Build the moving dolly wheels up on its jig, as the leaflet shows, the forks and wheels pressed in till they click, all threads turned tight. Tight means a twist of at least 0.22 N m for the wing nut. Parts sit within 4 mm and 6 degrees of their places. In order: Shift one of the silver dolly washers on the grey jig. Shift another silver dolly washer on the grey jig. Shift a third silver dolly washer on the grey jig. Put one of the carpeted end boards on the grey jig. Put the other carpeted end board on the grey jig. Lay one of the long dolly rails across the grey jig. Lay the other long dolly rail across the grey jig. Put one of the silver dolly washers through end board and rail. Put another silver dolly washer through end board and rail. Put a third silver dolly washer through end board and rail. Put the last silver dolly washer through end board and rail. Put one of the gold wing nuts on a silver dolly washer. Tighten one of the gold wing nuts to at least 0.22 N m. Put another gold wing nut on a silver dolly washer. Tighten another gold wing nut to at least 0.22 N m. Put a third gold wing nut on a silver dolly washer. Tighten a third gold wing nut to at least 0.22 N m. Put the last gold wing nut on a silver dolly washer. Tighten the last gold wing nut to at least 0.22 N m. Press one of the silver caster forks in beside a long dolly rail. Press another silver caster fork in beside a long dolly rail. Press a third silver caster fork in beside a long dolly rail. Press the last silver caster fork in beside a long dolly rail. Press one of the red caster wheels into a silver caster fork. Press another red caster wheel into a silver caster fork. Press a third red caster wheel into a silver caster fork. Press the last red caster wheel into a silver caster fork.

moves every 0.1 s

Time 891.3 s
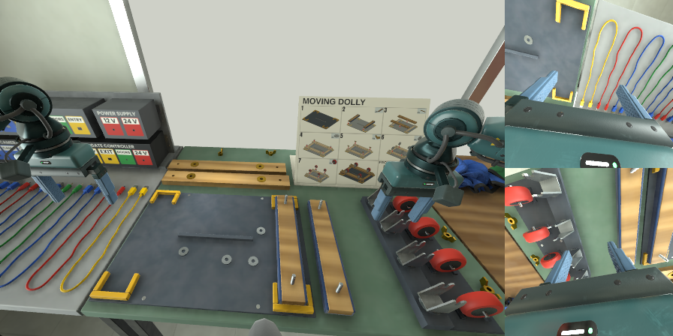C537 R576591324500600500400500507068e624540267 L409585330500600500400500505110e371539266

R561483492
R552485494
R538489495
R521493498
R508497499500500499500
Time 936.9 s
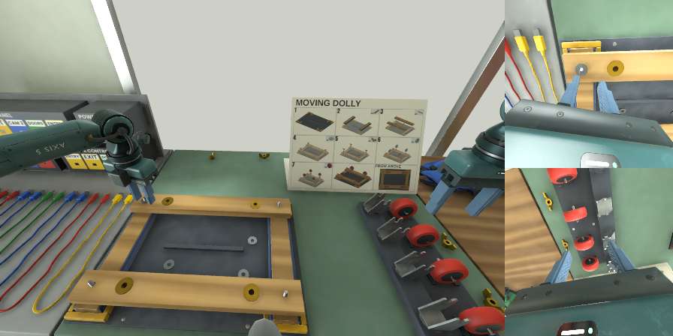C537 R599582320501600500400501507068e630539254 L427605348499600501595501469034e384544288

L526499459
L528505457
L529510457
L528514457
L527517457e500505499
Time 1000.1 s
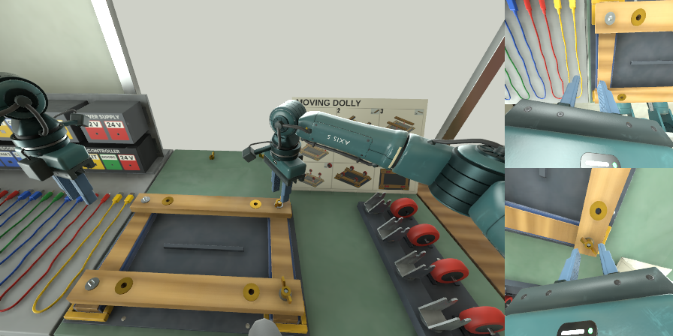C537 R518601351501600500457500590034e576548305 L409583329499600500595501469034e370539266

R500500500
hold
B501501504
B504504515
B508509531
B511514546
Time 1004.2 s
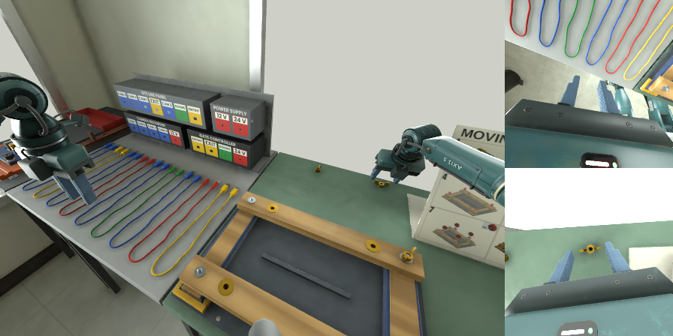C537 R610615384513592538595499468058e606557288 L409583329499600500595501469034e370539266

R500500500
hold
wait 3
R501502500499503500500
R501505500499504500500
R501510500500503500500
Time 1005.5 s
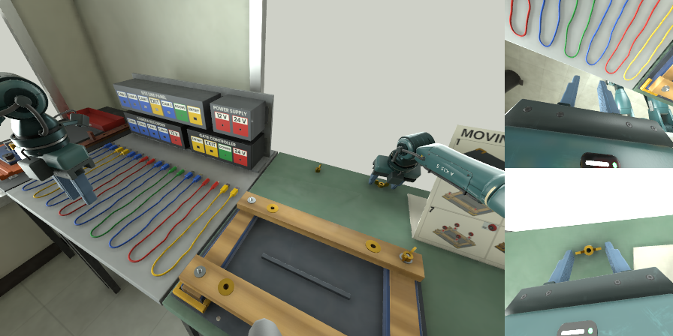C537 R611620383515592537594499465058e604559289 L409583329499600500595501469034e370539266

R500500501500500500460
R500500501500500500460
R500500500500500500460
R500500500500500500460
R501499500500500500490
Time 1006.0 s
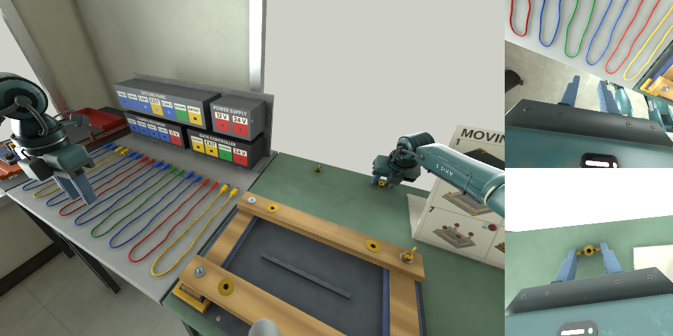C537 R611620384515592537594499465042e604559289 L409583329499600500595501469034e370539266

R500494500500500500490
R500488500500500500490
R500485500
R500485499
R500491500
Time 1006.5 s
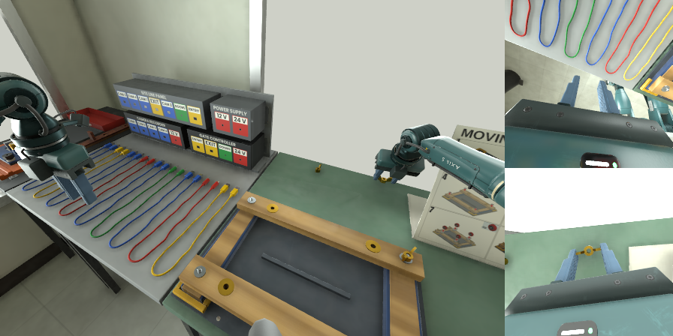C537 R611615384515592537594499465042e605557289 L409583329499600500595501469034e370539266

R500496500
hold
hold
R493491496500499499500
R484482490500497500500
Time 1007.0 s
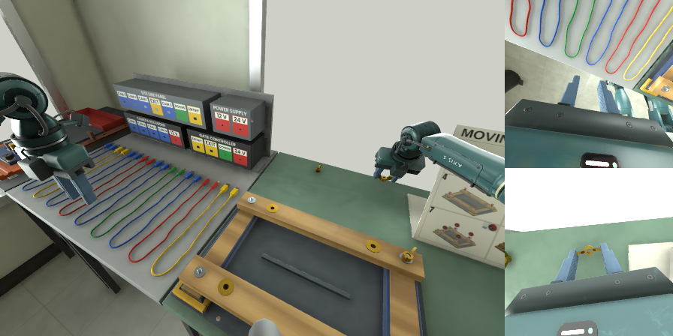C537 R610613383515592537594499465042e606556288 L409583329499600500595501469034e370539266

R473477484500491500500
R465478479499485500500
R458480476499481500500
R454482473500481501500
R450484471500481501500
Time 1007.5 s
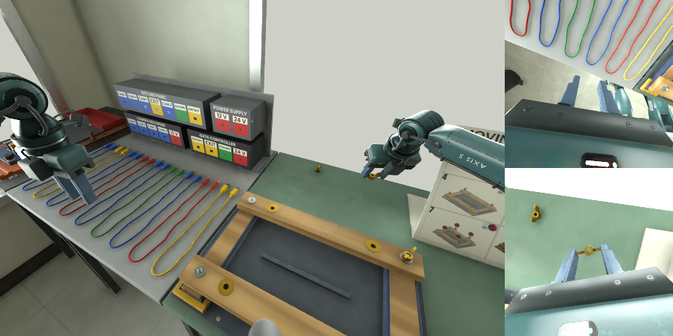C537 R591602373505592540599499490042e614552281 L409583329499600500595501469034e370539266

R448486469499481500500e507493493
R445488468499480500500
R444489466499480501500
R444490466500481501500
R443491465500481500500
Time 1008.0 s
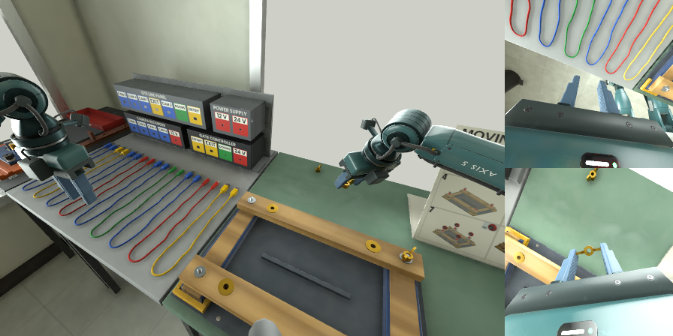C537 R560595354490592539596499527042e617550278 L409583329499600500595501469034e370539266

R441492464500480500500
R441493464499480500500
R442495465499481501500e486497516
R442497464499481501500
R443498464500481500500
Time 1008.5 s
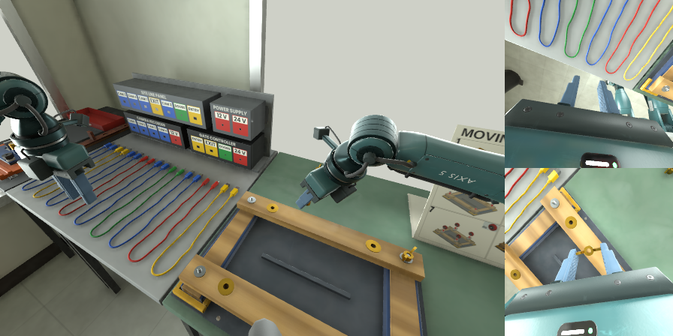C537 R530591336477592533581500558042e610549285 L409582329499600500595501469034e370539266

R444499464500481500500
R444500465500481500500
R445502466500481500500
R447503467500481500500
R449505467500481501500
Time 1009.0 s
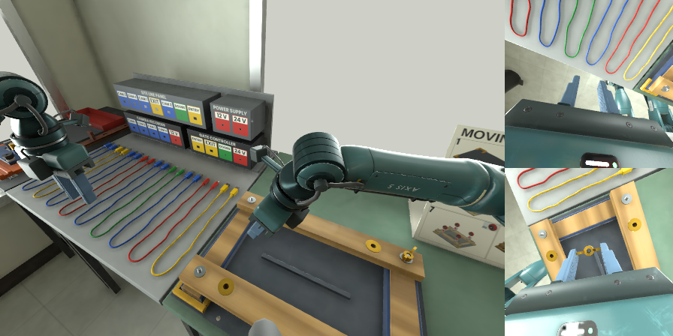C537 R501592318468592523557499582042e594551297 L409582329499600500595501469034e370539266

R452508468500481501500
R454511470500482501500
R459513474500487500500
R465515478500492500500e467506509
R476515485
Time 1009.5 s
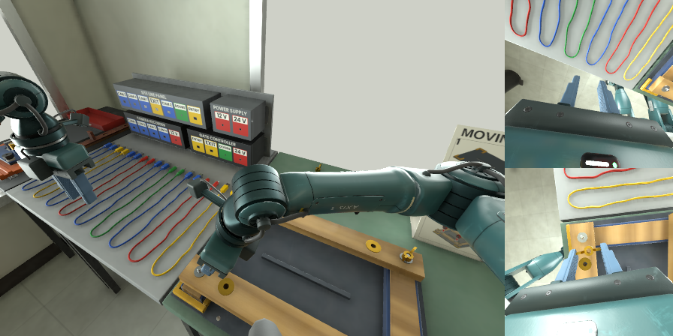C537 R479599305463592515535499593042e575555305 L409582329499600500595501469034e370539266

R486511492
R495506497
hold
hold
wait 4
R499500500
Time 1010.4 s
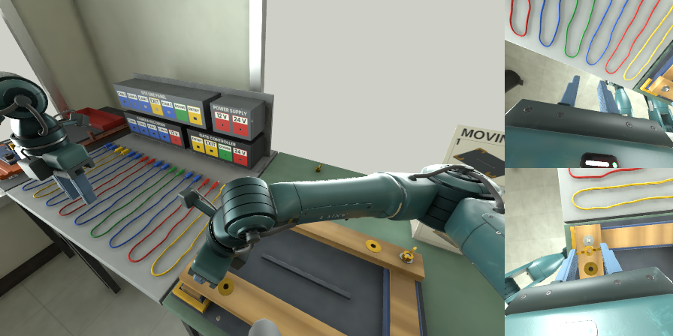C537 R477601303463592515536499593042e571556305 L409582329499600500595501469034e370539266

R497501501
R495502502
R495503502
R495502502
R495502502
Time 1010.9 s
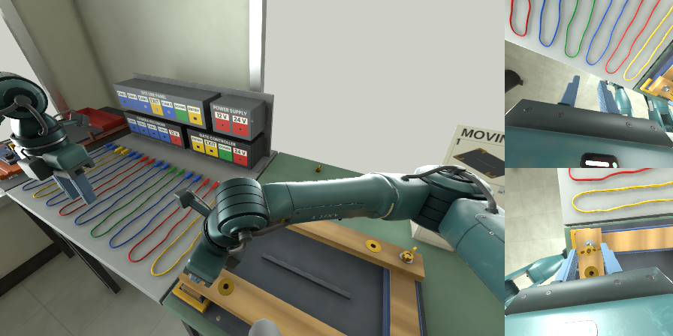C537 R475602304463592515536499593042e569557305 L409582329499600500595501469034e370539266

R494502502
R494502502
R495502502499500500500
R497504501
R499505500
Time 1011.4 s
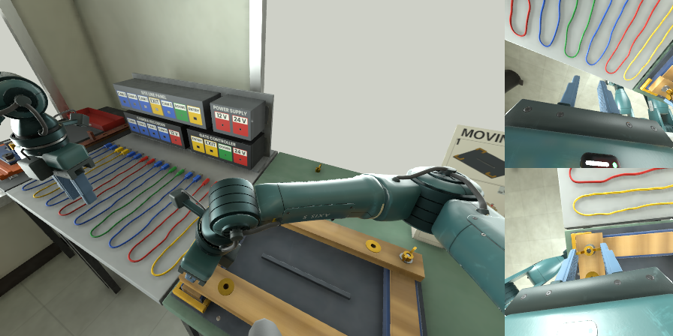C537 R472604305463592514536500593042e567558306 L409582329499600500595501469034e370539266

R500506500
R500505500
hold
hold
R500500500
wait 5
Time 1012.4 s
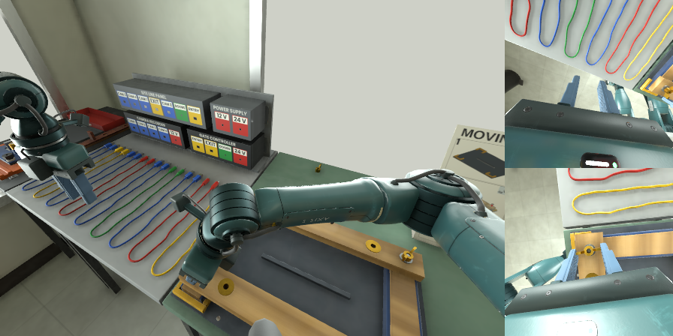C537 R472605305463592514536500593042e567559305 L409582329499600500595501469034e370539266

R500500500500500500512
hold
hold
hold
R500500500500500498500
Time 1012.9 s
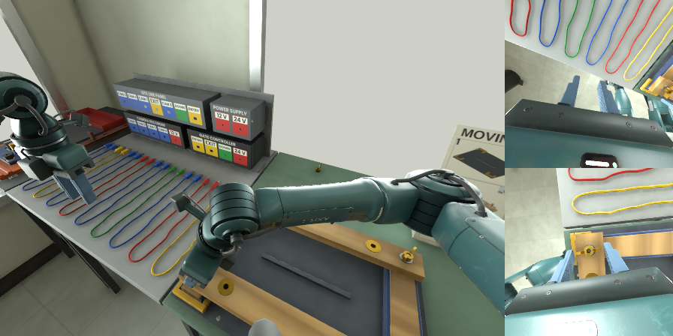C537 R472605305463592514536500593054e567559305 L409582329499600500595501469034e370539266

R500501500498500492500
R500502500495500486500
R500503500493500482500
R500503500493500482500
R500501500494500482500
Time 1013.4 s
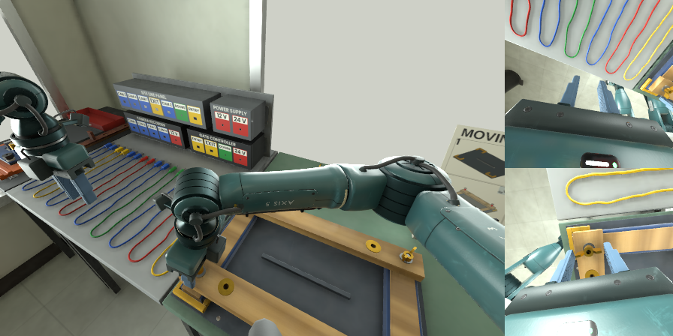C537 R472606305488599504536500593054e555554307 L409582329499600500595501469034e370539266

R500500500495500484500
R499500500497500490500
hold
hold
R498500500
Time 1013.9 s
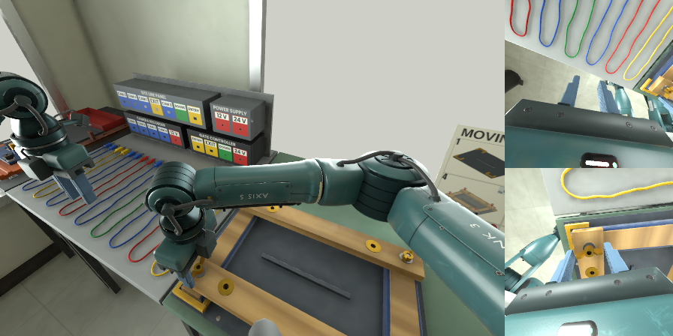C537 R472606305500600501535499593054e546551307 L409582329499600500595501469034e370539266

R485500499
R476501497499499500500
R493501494499496500500
R519501492500492500500
R532500489500490501500
